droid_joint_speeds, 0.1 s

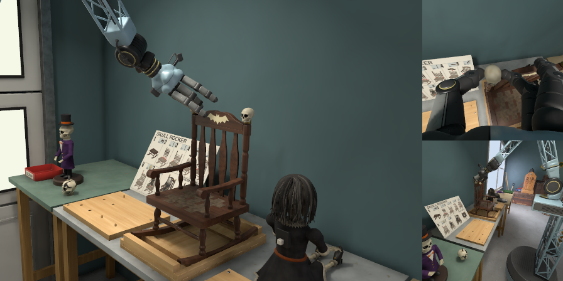R joints 2 20 19 119 66 -24 30, 801 116 434, 78 -9 -62, -6 -100 6, 33, tips 0 -29 175, 30 94 176, 0 27 178, -30 95 176. Torso joints 586. Camera 108 -1022 589, 55 81 -21, 83 -55 4

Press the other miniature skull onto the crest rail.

[0.00, 0.00, 0.00, 0.00, 0.00, 0.00, 0.00, 0.79, 0.000, -0.012, 0.010, 0.000, 0.000, 0.000, 0.000, 0.000, 0.000, 0.000, 0.000, 0.000, 0.000]
